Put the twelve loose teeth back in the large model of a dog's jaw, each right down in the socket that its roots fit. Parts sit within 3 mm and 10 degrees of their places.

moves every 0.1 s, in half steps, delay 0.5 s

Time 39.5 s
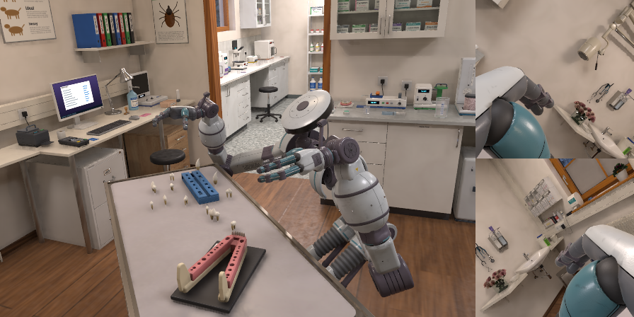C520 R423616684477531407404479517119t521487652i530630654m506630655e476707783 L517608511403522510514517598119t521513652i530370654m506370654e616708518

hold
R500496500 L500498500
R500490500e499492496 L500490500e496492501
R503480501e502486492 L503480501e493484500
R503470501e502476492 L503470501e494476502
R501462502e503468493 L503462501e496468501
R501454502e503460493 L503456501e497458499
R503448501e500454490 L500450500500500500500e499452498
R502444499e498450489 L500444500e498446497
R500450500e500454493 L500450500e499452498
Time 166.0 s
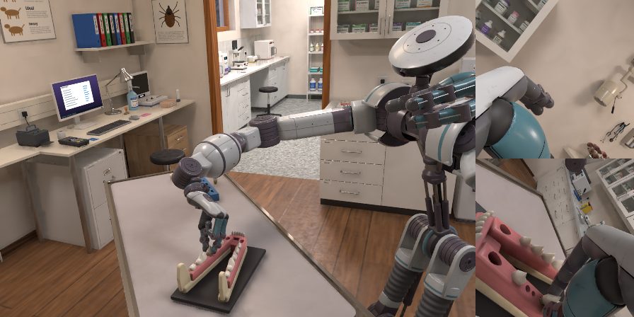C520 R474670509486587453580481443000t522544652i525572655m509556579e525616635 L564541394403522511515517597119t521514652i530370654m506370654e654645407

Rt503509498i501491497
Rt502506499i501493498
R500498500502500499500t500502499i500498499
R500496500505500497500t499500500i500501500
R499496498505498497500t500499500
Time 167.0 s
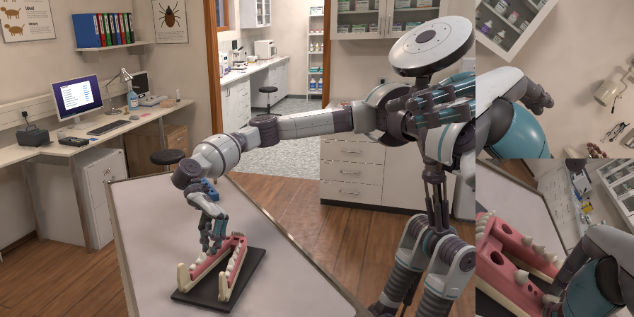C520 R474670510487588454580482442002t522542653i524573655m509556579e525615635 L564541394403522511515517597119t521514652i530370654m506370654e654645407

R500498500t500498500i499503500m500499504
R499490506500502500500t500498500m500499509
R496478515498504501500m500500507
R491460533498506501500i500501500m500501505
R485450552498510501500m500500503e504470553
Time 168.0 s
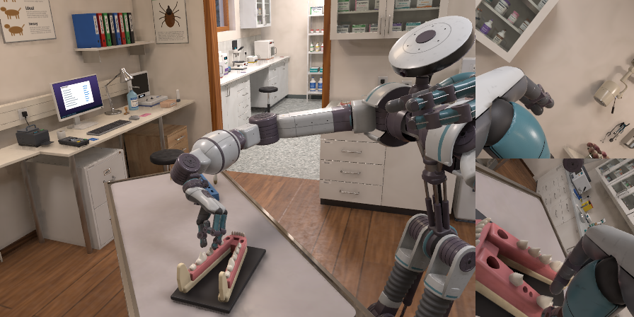C520 R473666513486588455578482441009t521537653i524579655m509554589e525613638 L564541393403522511515517597119t521514652i530370654m506370654e654645407

R462498628498524501500e539494592
R464502629500524500500i500501500e540498587
R462498628501524502500e543496580
R462500625501524502500e542496573
R460500626501524502500e541494567
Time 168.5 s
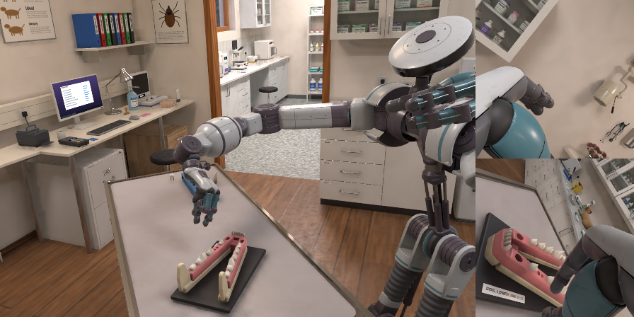C520 R465660538477588458568483428010t521537653i523580655m509554592e530608661 L564541394403522511515517597119t521514652i530370654m506370654e654645407

R460502626502522499500e541494559
R460500626502522499500e539494553
R460496626501524502500e538494549
R462500628501524502500e536496546
R462500625503524501500e532496539
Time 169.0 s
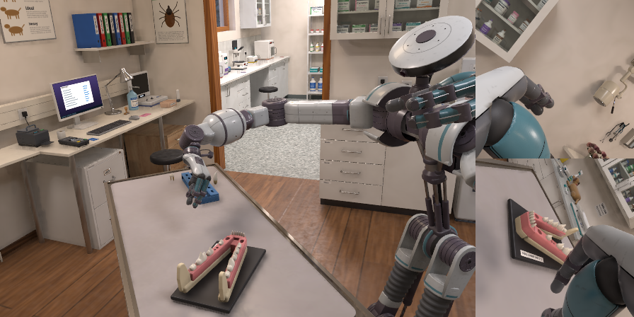C520 R453659576466587464549483414012t521535653i523581655m509554592e544607687 L564541394403521511515517597119t521514652i530370654m506370654e654645407

R462504625502524499500e527496532
R459498625503524501500e526494528
R460498626503524501500e523496523
R462502625503524501500e518498519
R460502626501524502500e515498514
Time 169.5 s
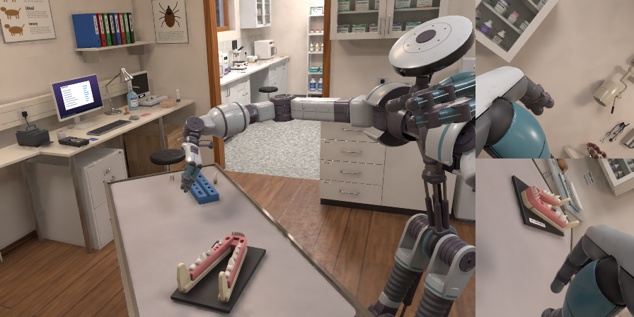C520 R443659607460587472532484406012t521535653i523581655m509554592e552606697 L564541394403521511515517597119t521514652i530370654m506370654e654645407

R460502626503524501500e508500509
R459498625503524501500e502498503
R461504624503524501500e496500498
R460500622503524501500e490500490
R462504615503524501500e483502482
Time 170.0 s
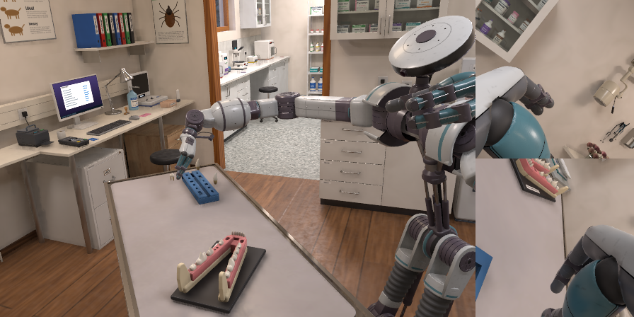C520 R432659644455588483508485401012t521535653i523581655m509554592e558605705 L564541394403522511515517597119t521514652i530370654m506370654e654645407

R467514600503520501500e479506476
R474530579503516501500e478512474
R479544558503512501500e478520474
R484550537503508501500e483522475
R492550520503506501500
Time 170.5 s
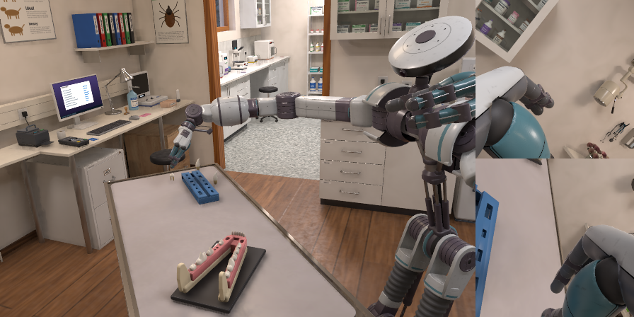C520 R422659675453588492489486402012t521535653i523581655m509554592e558605704 L564541394403522511515517597119t521514652i530370654m506370654e654645407

R497536509
R499522503
hold
R499504498
hold
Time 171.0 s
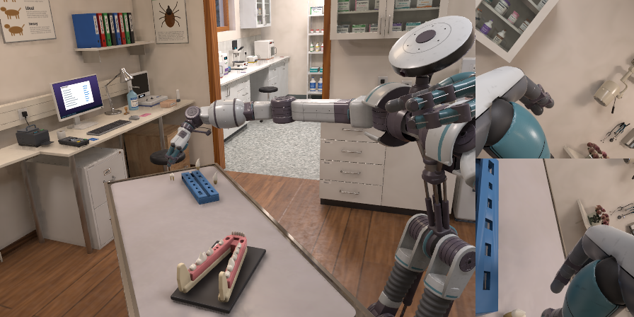C520 R416669695452588499476486404012t521535653i523581655m509554592e551611696 L564541394403522511515517597119t521514652i530370654m506370654e654645407

hold
hold
R500502500
R500508500
R500518500
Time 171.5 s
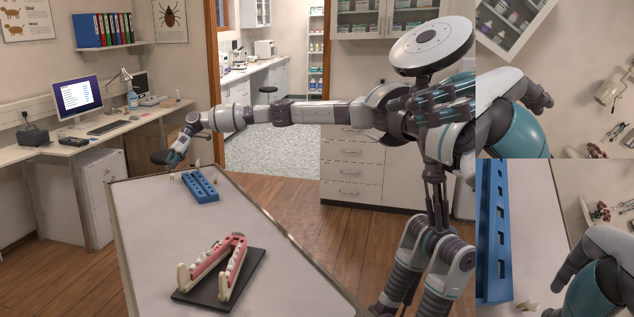C520 R415673696452588501475487404012t521535653i523581655m509554592e551612695 L564541394403522511515517597119t521514652i530370654m506370654e654645407

R500526500
R500530500
R500530500i500499500
R501522502t500504500i500496500
R500512500
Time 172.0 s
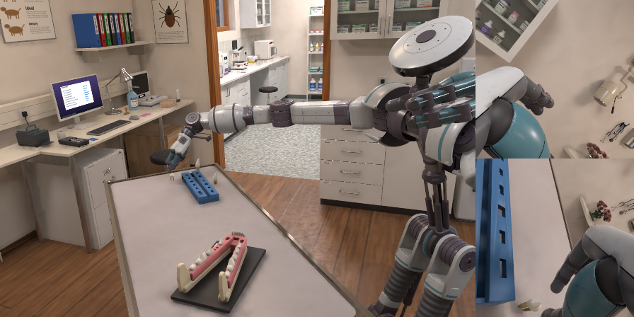C520 R415675696452588501475487404012t521535653i523581655m509554592e550613694 L564541394403522511515517597119t521514652i530370654m506370654e654645407

R502504499i500495500
R501502497t500503500i501495500
Rt500503500i501495500
Ri501495500
Rt500503500i500495500
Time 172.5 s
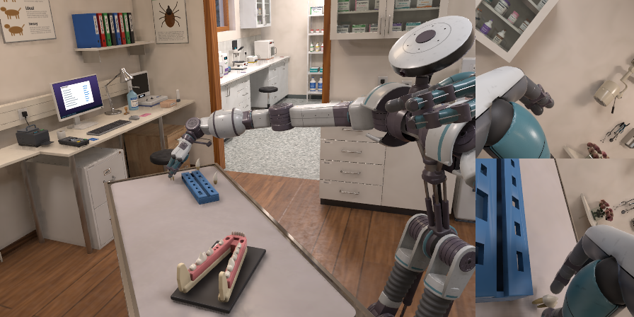C520 R416681696452588501475487404009t521537653i523579655m509554592e549616693 L564541394403522511515517597119t521514652i530370654m506370654e654645407

Rt500503500i500497500
Rt500502500i500497499
Rt501506498i501494497m500500497
R500498500t501509497i502490496m500499496
R500494500
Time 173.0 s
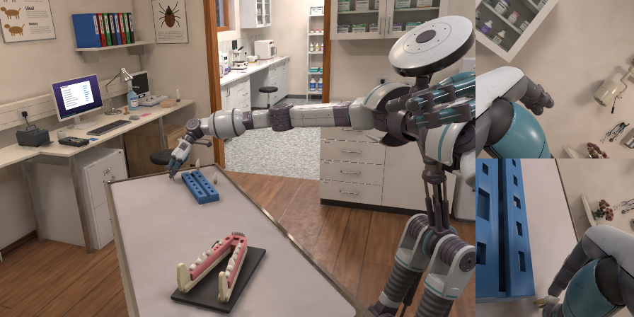C520 R416681696452588501475487404002t521541653i524572655m509554592e549616693 L564541394403522511515517597119t521514652i530370654m506370654e654645407

R500484500t501510497m500500496
R500474500m500500496
R501466502m500500496
R501464502m500500496
R500468500
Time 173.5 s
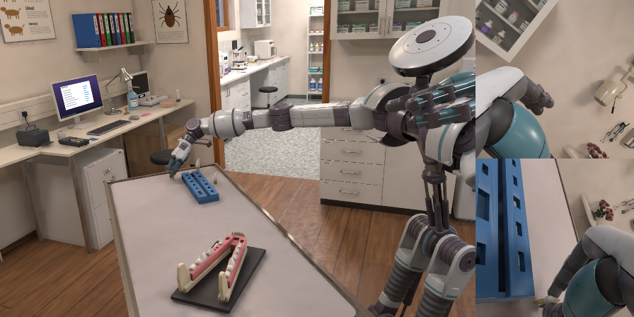C520 R416681696452588501475487404000t522542653i525570654m509554589e550616693 L564541394403522511515517597119t521514652i530370654m506370654e654645407

R500478500m500500496
R500490500
R499496498500498500500
Rm500502498
hold
